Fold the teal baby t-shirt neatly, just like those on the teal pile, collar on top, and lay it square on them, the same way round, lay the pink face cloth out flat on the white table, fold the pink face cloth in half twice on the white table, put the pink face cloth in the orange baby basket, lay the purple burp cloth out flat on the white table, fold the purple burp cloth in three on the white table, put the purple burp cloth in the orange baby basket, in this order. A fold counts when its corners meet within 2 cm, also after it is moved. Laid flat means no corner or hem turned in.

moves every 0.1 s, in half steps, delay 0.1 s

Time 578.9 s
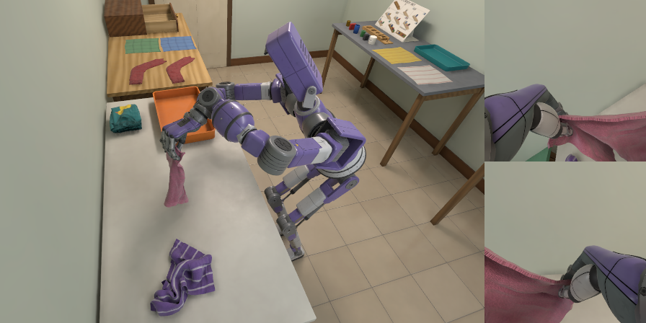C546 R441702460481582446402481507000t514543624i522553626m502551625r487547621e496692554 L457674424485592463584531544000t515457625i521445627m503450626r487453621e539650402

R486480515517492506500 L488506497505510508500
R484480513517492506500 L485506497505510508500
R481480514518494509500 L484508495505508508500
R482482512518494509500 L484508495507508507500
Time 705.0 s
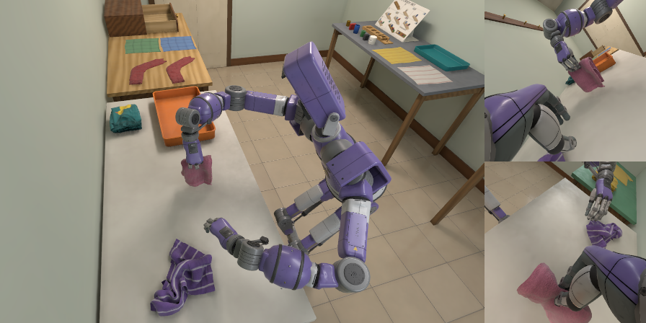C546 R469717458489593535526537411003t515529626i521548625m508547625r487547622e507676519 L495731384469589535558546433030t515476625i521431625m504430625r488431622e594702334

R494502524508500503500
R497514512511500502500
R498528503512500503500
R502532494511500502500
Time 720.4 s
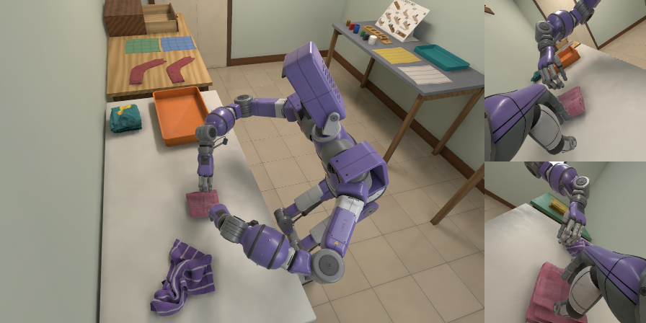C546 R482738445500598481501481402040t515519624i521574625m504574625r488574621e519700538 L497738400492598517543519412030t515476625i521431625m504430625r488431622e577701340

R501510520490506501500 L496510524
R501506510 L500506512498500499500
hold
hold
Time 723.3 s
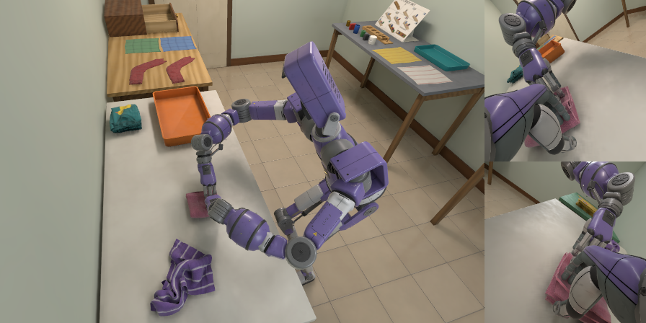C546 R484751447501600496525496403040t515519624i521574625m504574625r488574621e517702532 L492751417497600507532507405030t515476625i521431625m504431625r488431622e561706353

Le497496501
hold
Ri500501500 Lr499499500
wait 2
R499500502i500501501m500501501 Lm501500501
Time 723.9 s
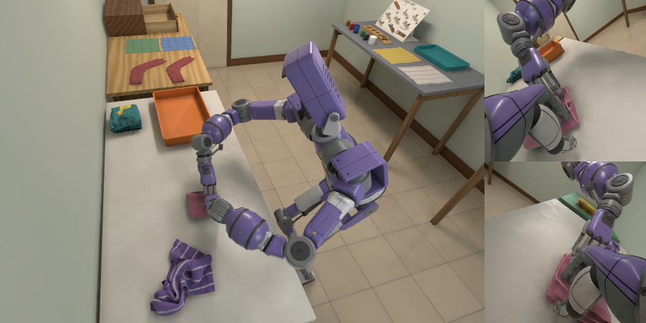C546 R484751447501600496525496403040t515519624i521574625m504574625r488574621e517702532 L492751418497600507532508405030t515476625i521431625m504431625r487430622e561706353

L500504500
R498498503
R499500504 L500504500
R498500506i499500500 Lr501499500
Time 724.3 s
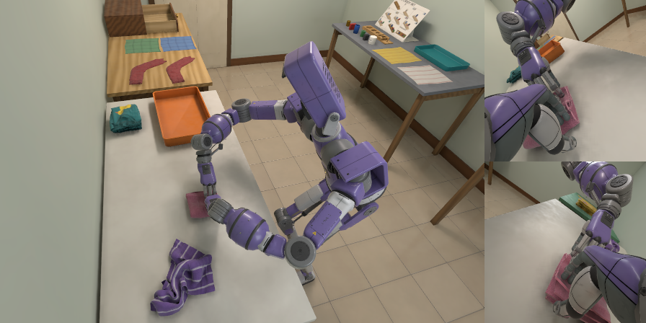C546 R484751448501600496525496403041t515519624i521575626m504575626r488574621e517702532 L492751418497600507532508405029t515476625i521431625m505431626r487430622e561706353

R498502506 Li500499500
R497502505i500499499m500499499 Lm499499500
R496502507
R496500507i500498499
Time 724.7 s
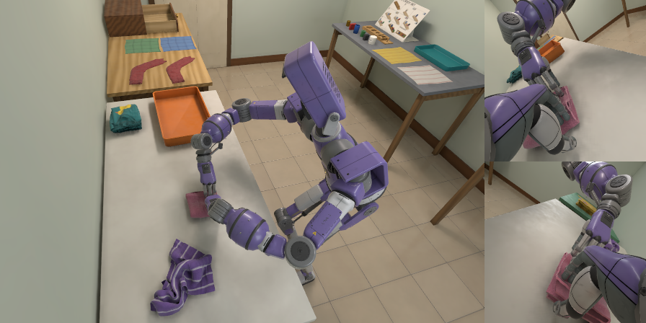C546 R484751449501600496525496403041t515519624i521575626m504576626r488574621e517702533 L492751418497600507532508405030t515476625i521431625m504431626r488430621e561706353

R496500507
R497500505m500498500
R497500505 Lr499499500
R497502505 Lm500500499
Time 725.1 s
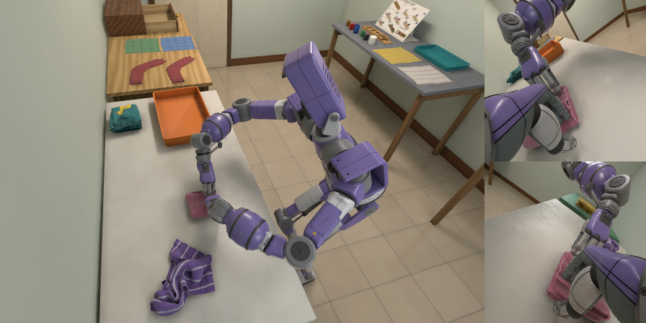C546 R483751450501600496525496403040t515519624i521575625m504575625r488574621e517702533 L492751418497600507532508405030t515476625i521431625m504430626r488430621e561706353

Li501500500
hold
Ri500498500
hold
Lm500500501
Li499500500
hold
Lr501499500
Ri501500500
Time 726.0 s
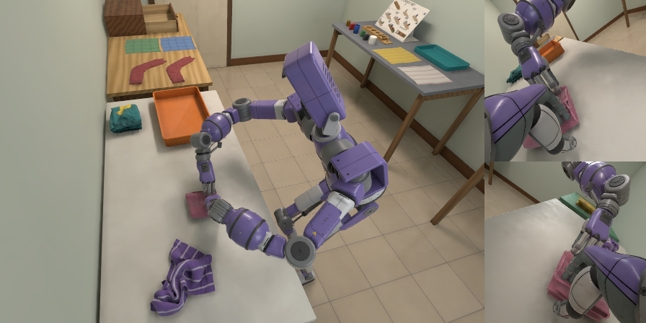C546 R483751451501600496525496403040t515519624i521574625m504574625r488574621e517702533 L492751418497600507532508405030t515476625i521431625m504431625r488430621e561706353

R499500502 L500502500
R499498502 Lr500500501
R498498503i500500501
R497500505
R496502507
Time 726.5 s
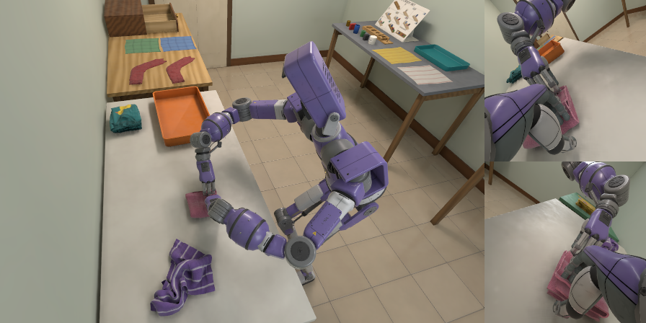C546 R483751451501600496525496403040t515519624i521575626m504574625r488574621e517702534 L492751418497600507532508405030t515476625i521431625m504431625r488430622e561706353

R498502506m500499499
R498500506
R498500506i500498499 Lr499499500
hold
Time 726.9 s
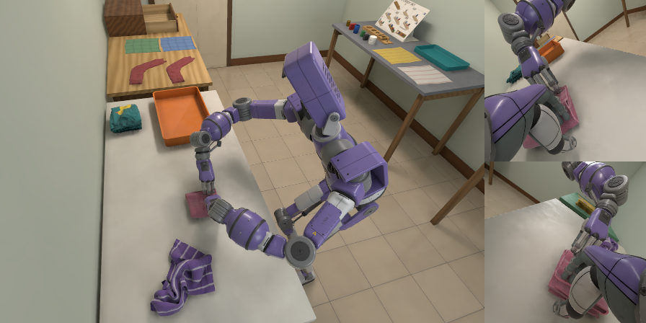C546 R482751452501600496525496403040t515519624i521575626m504574625r488574621e518702534 L492751418497600507532508405030t515476625i521431625m504431625r488430622e561706353

R499502502
hold
Rm500500501 Lm501499501r500499500
hold
Ri499500500 Li501500501
hold
Lm500500499
R499498502i500501500m500501500 Lr501499500
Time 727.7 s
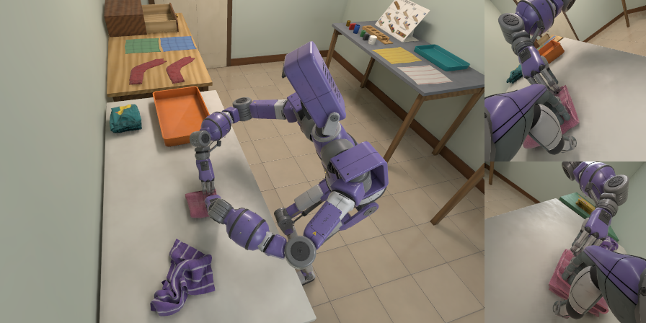C546 R482751453501600496525496403039t515519624i521574625m504574625r488574621e518702534 L492751418497600507532508405030t515476625i522431626m505430626r487430622e561706353

R499492502 L500494500
R499484502 L501486498i500499499m499500500
R500480500 L501476496i499499499
R500476500 L502470494r500501500
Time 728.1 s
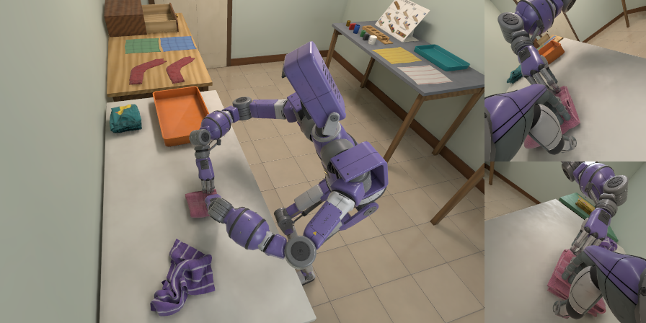C546 R482749453501600496525496403040t515519624i521574625m504575625r488574621e518701535 L492750418498600507532507405030t515476625i522431626m504431625r488429622e561705353

R499478502498502499500 L500466488502498501500i499500500
R496480502495506497500 L501466479504496501500i500501500
R493484503492510497500 L502468471506492502500
R493488503489514498500 L503470466508492503500
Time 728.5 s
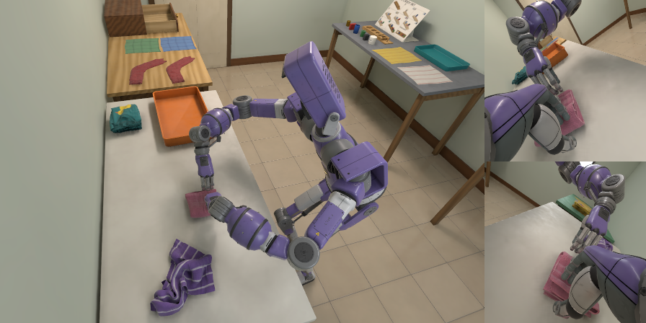C546 R482744453502600494522493403040t515519624i521574625m504575625r488574621e518700536 L493743415497600509533509406030t515476625i521431625m504431625r488430622e562703350

R493490503487516498500 L505472460509490504500
R494490501487516498500 L504474457509490504500
R493490503487516498500 L504476457509488504500
R493492503487516498500 L505480460509490504500
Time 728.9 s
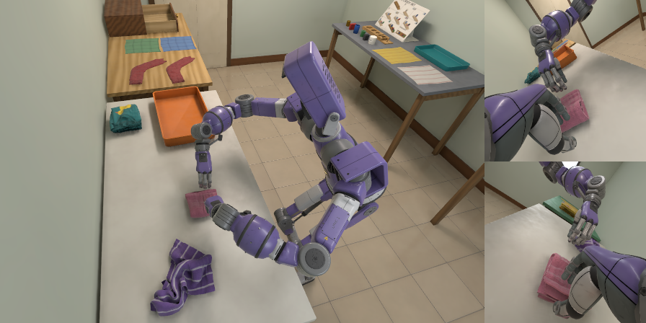C546 R480742453502599485511485402040t515519624i521574625m504575625r488574621e520700539 L493737406493599515540516410030t515476625i521431625m504431625r488430622e568702345

R492492505488516500500 L505484460509490504500
R493492503490516501500e513494520 L506484458509490504500
R493492503490516501500 L506484458509490504500
R493492503490516501500 L506486458508490503500
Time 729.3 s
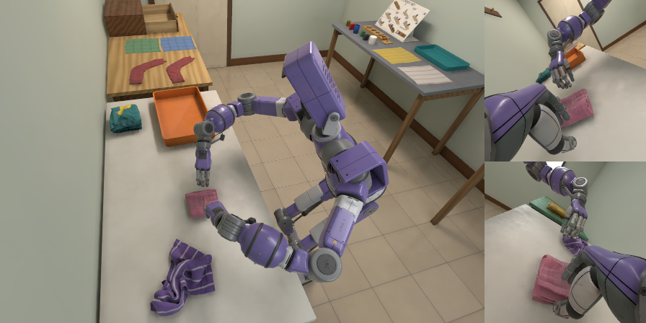C546 R479740454500597477499477403040t515519624i521574625m504575625r488574621e523701544 L494733398489597521546524414030t515476625i521431625m504431625r488430622e575701341

R492494505490516501500 L506488458507490504500e534492481
R492494505490516501500 L507490457508490505500e534490481
R492494505490516501500 L507492459508492505500
R493494503493514500500 L507494464507494504500
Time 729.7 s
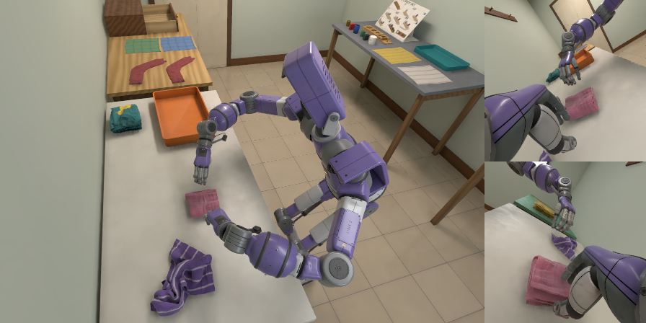C546 R477739454497595470488470405040t515519624i521574625m504575625r488574621e526700547 L495731390484595526551530419030t515476625i521431625m504431625r488430622e582700337

R494498501494510501500 L505496474505494503500
R496498502497508501500 L503498481
L501498491502498501500
L501500496
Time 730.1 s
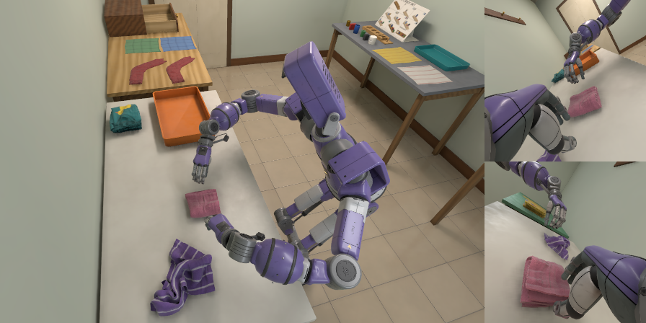C546 R476738455494594467481467408040t515519624i521574625m504575625r488574621e528700549 L496730385481594528553534422030t515476625i521431625m504431625r488430622e587700336

hold
hold
R502500497502494501500t500497500i500503500m500503500r500504500 L501502506497504498500
R506500494504488501500t500495500i500505500m500505500r500505500 L501502513495508497500
R508502491510482499500m500504500 L501504520493512496500
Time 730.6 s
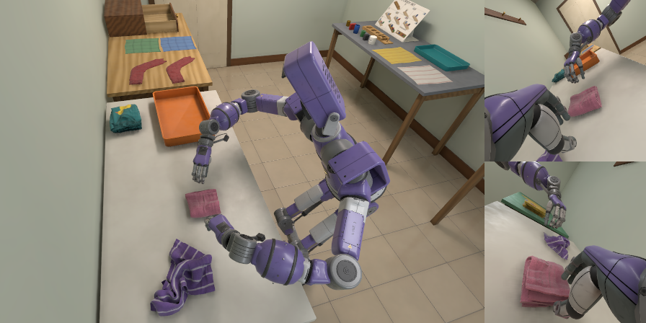C546 R476738454494594467483467407041t515519624i521575625m504575625r488575621e528700549 L496730385482594528553533422030t515476625i521431625m504431625r488430622e587700336

R511504490513476499500 L503508525492514495500
R513506487514472500500 L501514532490516493500
R513506487514470500500 L500516533489518495500
R513510487514472500500 L500520533489518495500
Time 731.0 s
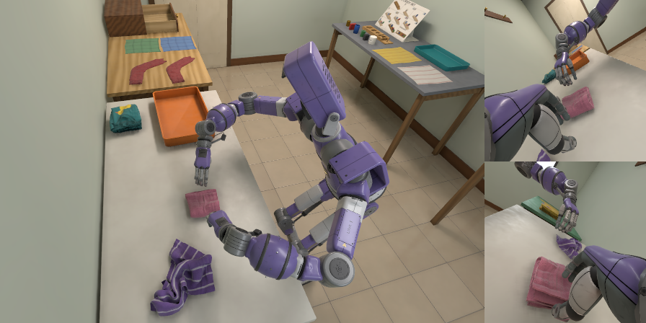C546 R478738453499597475498475403050t515515624i521579625m504579626r488579621e524701544 L497732390488596524546527415030t515476625i521431625m504431625r488430622e581700338

R513512487512474500500 L502522534491516496500
R512514489511478502500 L499526535492514497500
R510514492509482501500 L498528532492512497500
R506516494507486500500 L496528531495508497500
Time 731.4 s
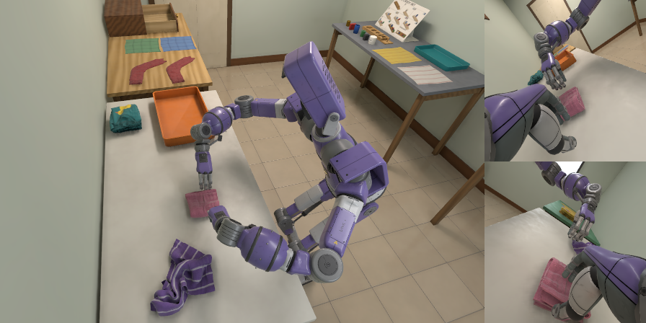C546 R481741450502599483517483403050t515514624i521579625m504579626r488579621e519701538 L497736397493598518536519409030t515476625i521431625m504431625r488430622e575702341

R506518494506490502500 L496530531497506498500
R504520498503494502500e495500492 L495532530498504499500
R503520499e498498499 L494532527497502501500
R500520500e499504497 L494532524
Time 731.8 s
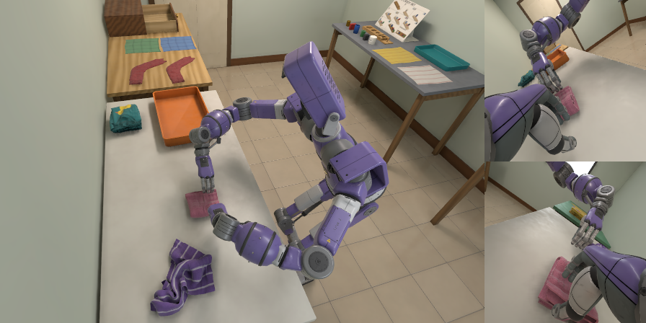C546 R482745449503599488524488404050t515514624i521579625m504579626r488579621e518702535 L496743403496599515532516406030t515476625i521431625m504431625r488430622e571704345

R500520500500500500500 L494532520
R500518500 L496528514
R500514500 L496520509
L499510504
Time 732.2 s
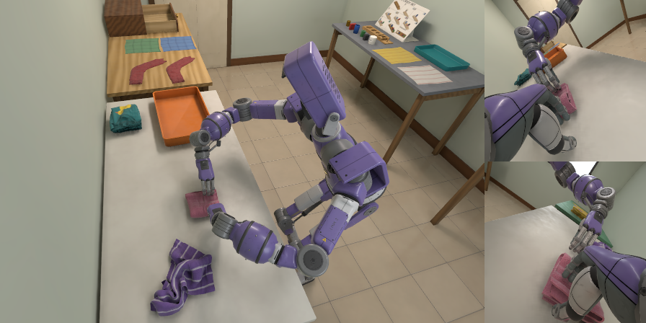C546 R482749450503599488525488404050t515514624i521579625m504579626r488579621e518703534 L495749407495599514531515406030t515476625i521431625m504431625r488430622e569707347

L499502502
hold
hold
R500502500 L499500502
R500506500 L499502504
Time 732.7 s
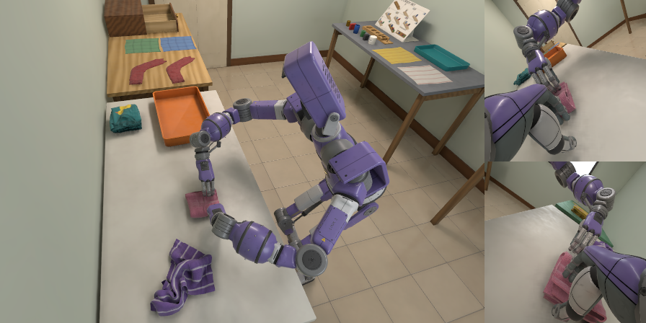C546 R482750450503599488525488404050t515514624i521579625m504579626r488579621e518703534 L495750408495599514531515406030t515476625i521431625m504431625r488430622e569708348

R500510500501500498500 L497502508e494496501
R500512500 L496502509e493496503
L494500513e492498505
R500504500 L497500515
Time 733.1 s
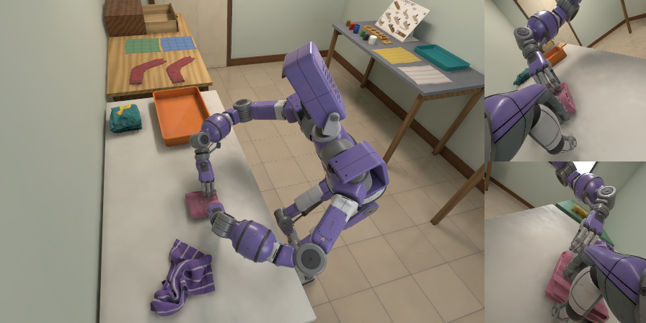C546 R483751450503599488525488404050t515514624i521579625m504579626r488579621e518704534 L494751409495599514531515406030t515476625i521431625m504431625r488430622e568707348

L497498515
L496498514
L495498516
Ri501500500 L495498516
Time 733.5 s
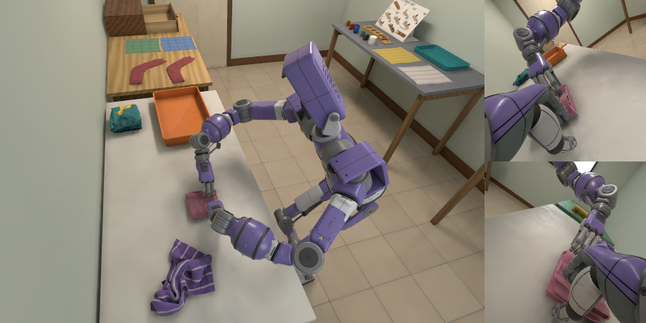C546 R483752450503599488525488404050t515514624i521579625m504579625r488579621e518704534 L494750412495599514531515406030t515476625i521431625m504431625r488430622e566708349

L495498516
L496500514
L495500516
L495500516
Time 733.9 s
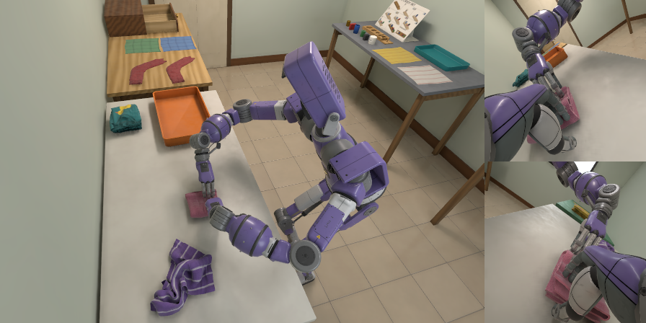C546 R483752449503599488525488404050t515514624i521579625m504579625r488579621e518704534 L493750415495599514531515406030t515476625i521431625m504431625r488430622e565708351

L496502514
L496504514
L497506512
Ri499500500m500500499 L498506511
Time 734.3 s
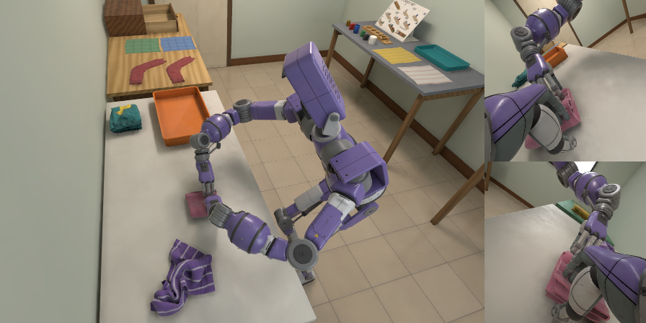C546 R483752449503599488525488404050t515514624i521579625m504579625r488579621e518704534 L492751418495599514531515406030t515476625i521431625m504431625r488430622e563708353

L497506508
L498506506
hold
hold
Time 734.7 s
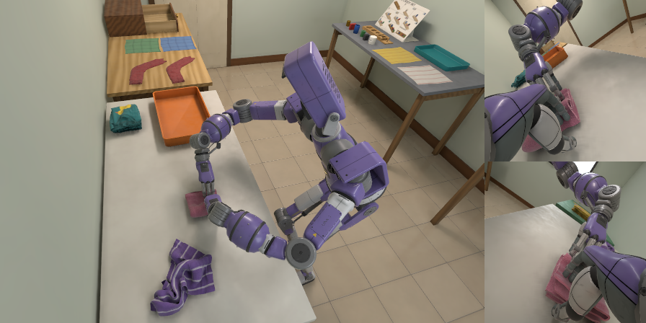C546 R483752450503599488525488404050t515514624i521579625m504579624r488579621e518704534 L491752420495599514531515406029t515476625i521431625m504431625r488430622e562709354

Rm500500501
hold
Li500499501m501499501
hold
Li500499500
Ri501500500
hold
Ri501500501
R500500500 Lm499500500
R500498500 L499504502
hold
R499500502 L499506502
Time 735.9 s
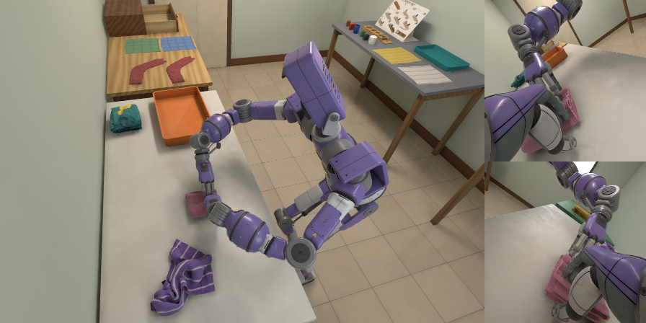C546 R483751450503599488525488404050t515514624i522579626m504579625r488579621e518704534 L491752420495599515531515406030t515476625i521431625m504431626r488430622e562709354

Ri499500499
R499502504 Lm500499500
R499500504i499500499 L500502500501500498500i501499500r499500500
R498500506
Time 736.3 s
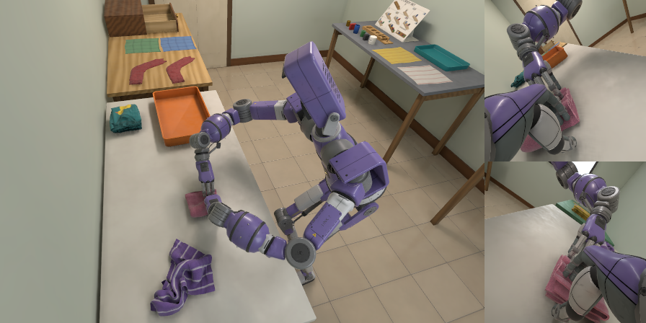C546 R482751450503599488525488404050t515514624i521579625m504579625r488579621e518704534 L491752420495599515531515406029t515476625i521431625m504431625r488430621e562709354

R497500505
R496502507
R496500507
R497500508 Li500499501
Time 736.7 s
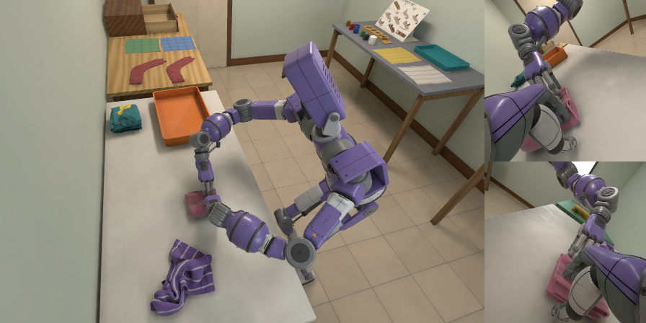C546 R482751451503599488525488404050t515514624i521580625m504580625r488579621e519704535 L491752420495599515531516406030t515476625i522431625m504431625r487430622e562710354

R497500508i501500500 Lr500499500
R496502507 Li499499501
R496502507 Lm501499500
hold
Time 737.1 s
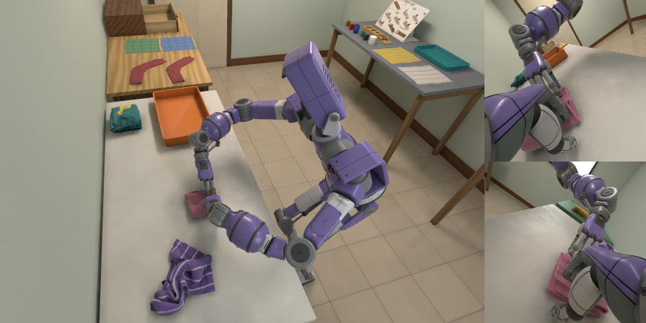C546 R481751453503599488525488404050t515514624i521580625m504580625r488579621e519704535 L491752420496599515531516406030t515476625i521431626m504431625r487430621e562710354

Lr501500500
R499500502i500499500 Li500500499
Rm500499499 Lm500499501
Ri500498501 Lr500501500
hold
Lm499499500
